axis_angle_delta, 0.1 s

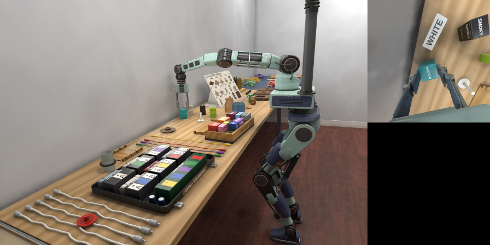R 715 47 835, 1 -1 -100, -88 -48 -1, 51. Base. Camera -113 1588 1235, 46 -85 -28, -89 -46 -7

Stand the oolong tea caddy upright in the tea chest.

position: 0.0 0.0 0.9; gripper: 4.4
